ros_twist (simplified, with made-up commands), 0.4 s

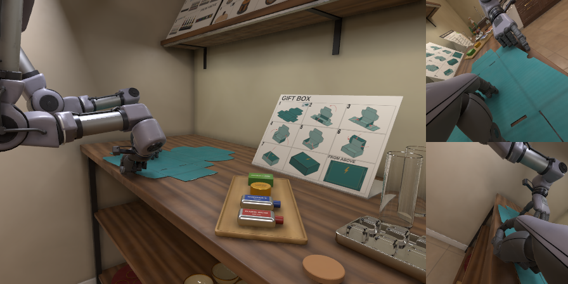R 319 -72 -10, -1 27 -96, 32 91 25, 0, tips 33 78 94, 27 111 120, 5 40 64, -11 37 59, -27 36 55. L 481 110 15, 4 -1 -100, -1 100 -1, 96, tips 16 12 123, 26 -104 125, 5 -106 125, -16 -106 122, -40 -102 103. Base. Camera -101 -837 266, 72 67 -18, 69 -73 1

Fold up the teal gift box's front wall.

right_twist: {linear: {x: 0.015, y: -0.002, z: 0.000}, angular: {x: 0.00, y: 0.00, z: 0.00}}
right_gripper: {position: 0.000}
right_thumb: {thumb_x: 0.000, thumb_y: 0.000, thumb_z: 0.000}
right_index: {index_x: 0.000, index_y: -0.005, index_z: 0.003}
right_middle: {middle_x: 0.000, middle_y: 0.000, middle_z: 0.000}
right_ring: {ring_x: 0.000, ring_y: 0.000, ring_z: 0.000}
right_little: {little_x: 0.000, little_y: 0.000, little_z: 0.000}
left_twist: {linear: {x: 0.000, y: 0.000, z: 0.000}, angular: {x: 0.00, y: 0.00, z: 0.00}}
left_gripper: {position: 0.087}
left_thumb: {thumb_x: 0.000, thumb_y: 0.000, thumb_z: 0.000}
left_index: {index_x: 0.000, index_y: 0.000, index_z: 0.000}
left_middle: {middle_x: 0.000, middle_y: -0.003, middle_z: 0.000}
left_ring: {ring_x: 0.000, ring_y: 0.000, ring_z: 0.000}
left_little: {little_x: 0.000, little_y: 0.000, little_z: 0.000}
cmd_vel: {linear: {x: 0.000, y: 0.000}, angular: {z: 0.000}}
